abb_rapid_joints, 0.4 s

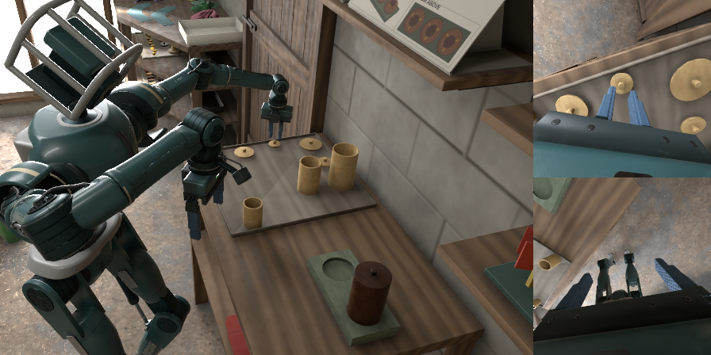R joints 125 35 -95 101 -59 99 -113, 397 -126 357, 0 0 -100, 0 -100 0, 110. L joints 85 86 -105 52 102 -74 60, 312 723 57, -1 1 -100, 100 9 -1, 24. Torso joints 418. Base. Camera 720 -853 1024, -22 78 -58, 96 29 4
T_ROB_R: MoveAbsJ [125.5,35.1,-95.1,100.9,-58.5,99.5,-112.8], vmax, fine, tool0;
T_ROB_R: g_MoveTo 110.0;
T_ROB_L: MoveAbsJ [84.8,85.9,-105.0,51.8,101.8,-74.4,59.6], vmax, fine, tool0;
T_ROB_L: g_MoveTo 23.5;
Set_torso [417.9];
Set_base [0.0,0.0,0.0];

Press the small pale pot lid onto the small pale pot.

T_ROB_L: MoveAbsJ [84.0,84.9,-105.2,50.7,102.6,-73.6,59.1], vmax, fine, tool0;
